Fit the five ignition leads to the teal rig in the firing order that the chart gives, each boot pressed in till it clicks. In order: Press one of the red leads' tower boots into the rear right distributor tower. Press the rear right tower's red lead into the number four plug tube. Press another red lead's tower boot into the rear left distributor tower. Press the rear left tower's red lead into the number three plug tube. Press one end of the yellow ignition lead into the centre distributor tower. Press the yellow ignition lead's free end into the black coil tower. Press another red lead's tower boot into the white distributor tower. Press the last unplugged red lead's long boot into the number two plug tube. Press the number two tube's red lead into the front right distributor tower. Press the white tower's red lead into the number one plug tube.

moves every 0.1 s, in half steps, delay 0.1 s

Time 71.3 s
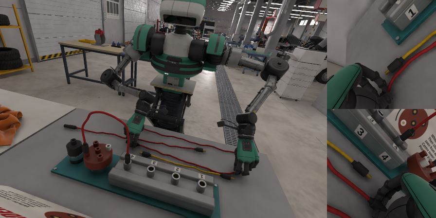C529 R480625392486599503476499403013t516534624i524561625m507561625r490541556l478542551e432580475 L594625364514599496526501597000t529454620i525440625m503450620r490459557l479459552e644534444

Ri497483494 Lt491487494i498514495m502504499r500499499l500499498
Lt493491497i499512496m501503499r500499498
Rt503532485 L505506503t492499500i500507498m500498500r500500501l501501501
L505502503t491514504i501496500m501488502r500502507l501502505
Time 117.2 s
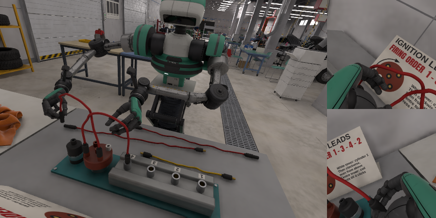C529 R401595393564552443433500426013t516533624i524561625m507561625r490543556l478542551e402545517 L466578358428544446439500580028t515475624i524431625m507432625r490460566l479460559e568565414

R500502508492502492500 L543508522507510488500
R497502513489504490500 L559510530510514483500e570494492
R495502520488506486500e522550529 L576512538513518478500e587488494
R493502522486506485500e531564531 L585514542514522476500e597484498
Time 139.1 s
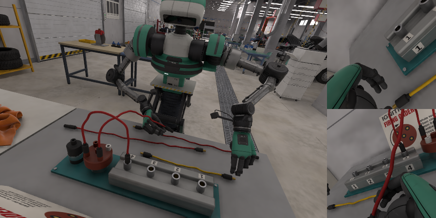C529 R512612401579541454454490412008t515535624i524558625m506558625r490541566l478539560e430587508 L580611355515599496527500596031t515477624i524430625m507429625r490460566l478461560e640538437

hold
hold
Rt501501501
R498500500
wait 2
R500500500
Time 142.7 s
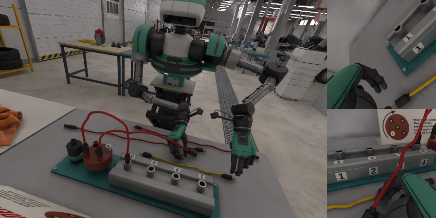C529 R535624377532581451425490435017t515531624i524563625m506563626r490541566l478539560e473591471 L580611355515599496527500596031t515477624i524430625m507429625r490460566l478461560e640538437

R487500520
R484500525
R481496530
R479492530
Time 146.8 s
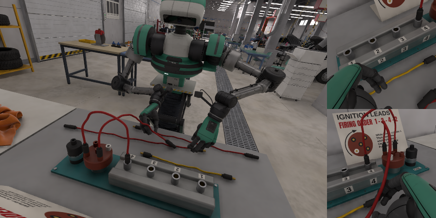C529 R499608395529574440417488446017t515531624i524563625m506563626r490541566l478539560e443592492 L541604380473589536531472591031t515477624i524430625m507429625r490460566l478461560e633542429

L451518527516496514500
L473522515511496510500
L489522507
L497512503
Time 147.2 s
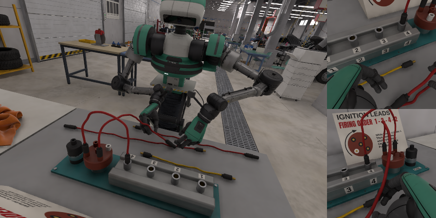C529 R499608395529574440417488446017t515531624i524563625m506563626r490541566l478539560e443592492 L530607386463581546531465588031t515477624i524430625m507429625r490460566l478461560e630546427

hold
hold
hold
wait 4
L493506504
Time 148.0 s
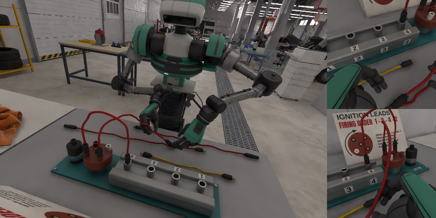C529 R499608395529574440417488446017t515531624i524563625m506563626r490541566l478539560e443592492 L529608386462580546531465588031t515477624i524430625m507429625r490460566l478461560e629546427

L484516510501498498500
L474528519503498495500
L467536523503496495500
L471536524
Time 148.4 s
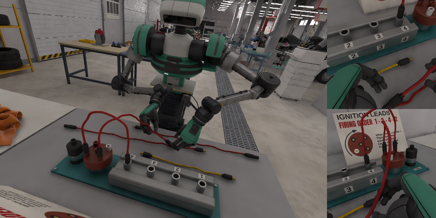C529 R499608395529574440417488446017t515531624i524563625m506563626r490541566l478539560e443592492 L526613389463580547530463588031t515477624i524430625m507429625r490460566l478461560e627548425

L478530520
L487522516
L494516510
L497508505
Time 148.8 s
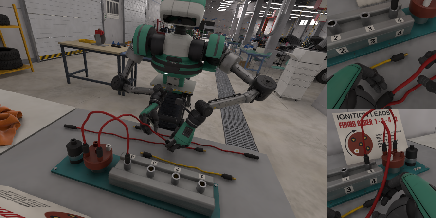C529 R499608395529574440417488446017t515531624i524563625m506563626r490541566l478539560e443592492 L522618393463580547529462588031t515477624i524430625m507429625r490460566l478461560e624552424

hold
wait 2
Lt500494500i500505500m500506500
Lt500488500i500511500m500511500
Lt500495500i500504500m500504500
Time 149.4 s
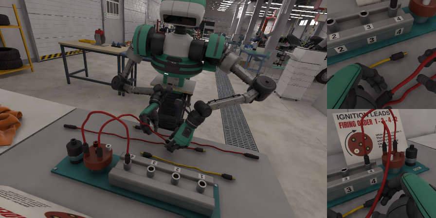C529 R499608395529574440417488446017t515531624i524563625m506563626r490541566l478539560e443592492 L521619393463580546529462588029t515475624i524431625m507431625r490460566l478461560e624553424

L500500500t501488497i499505499m499505498r500500499l501499499
Lt503473489i498512495m499512494r500500497l501499497
Lt505460479i497521491m499520490
Lt505461479i496522491m499520490r500500497l501500497
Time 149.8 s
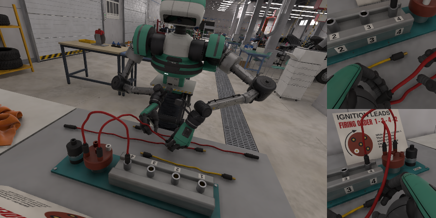C529 R499608395529574440417488446017t515531624i524563625m506563626r490541566l478539560e443592492 L521619393463580546529462588013t515466624i524437625m506438625r490460565l479461558e624553424

Li496522491m498520490r500500497
Lt505461478l500500498
Lr500500497l500500498
Li495519492l500500498
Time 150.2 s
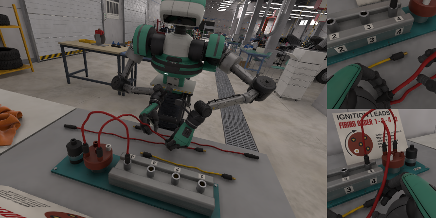C529 R499608395529574440417488446017t515531624i524563625m506563626r490541566l478539560e443592492 L521619393463580546528462588011t516466624i526440625m511439624r490460561l479460555e624553424

Lt505463480i494518493m494518491r500499497l500499498
Rt500499500 Lt505465481i495517493m495517491l500499498
Lt505467483i496517493m497517492l500499498
Li497518493r500499499
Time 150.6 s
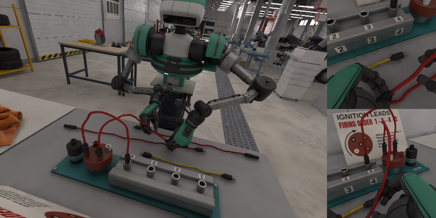C529 R499608395529574440417488446018t515531624i524563625m506563626r490541566l478539560e442592492 L521619393463580546528462588011t515465623i524438625m506439624r490459558l479460553e624553424

L502494500l500499499
L501482498
L504466493t505467484r499499499
L505448486498498500500
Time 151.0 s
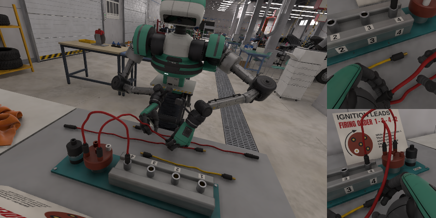C529 R499608395529574440417488446018t515530624i524563625m506563626r490541566l478539560e443592492 L521618393463580546529462588011t516465623i524438625m508439625r490459557l478458551e624552424

L504438476497494505500
L499436465496490509500e508476498
L494444452493484512500e505482497
L487454439490478517500t504468484i497517493m497516492r500499499e499492496
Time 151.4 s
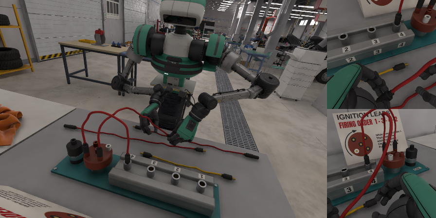C529 R499608395529574440417488446018t515530624i524563625m506563626r490541566l478539560e443592492 L522606388459580543526465590011t516465624i524438625m508439624r490458556l478458551e626548424

L483464432487476520500
L480468431485474520500
L480470429483474521500t505466483i498519493m500517492
L480470429483474523500t506465482i498519492m500517491
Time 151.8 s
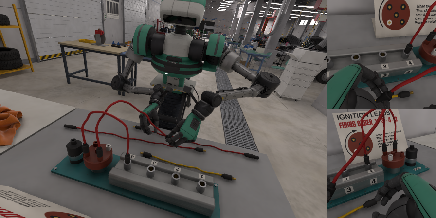C529 R499608395529574440417488446018t515530624i524563625m506563626r490541566l478539560e443592492 L518598374443577528515476596011t515465623i523438625m505439624r490457556l478458551e625548423

L480468429483474521500
L480470429483474521500
L478472429483474521500t505466483i497517493
L479480433482476519500
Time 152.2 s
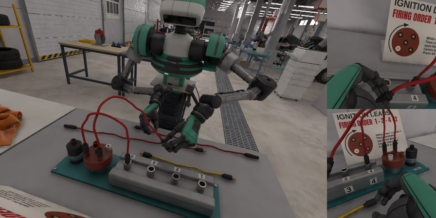C529 R499608395529574440417488446018t515530624i524563625m506563626r490541566l478539560e443592492 L513591358428569508500488599011t515465623i524439625m507439625r490457556l478458551e621552422

L481490443483480515500t506467484m498517492e471526491
L487504458488484511500
L491512473492490508500
L497518486495494503500
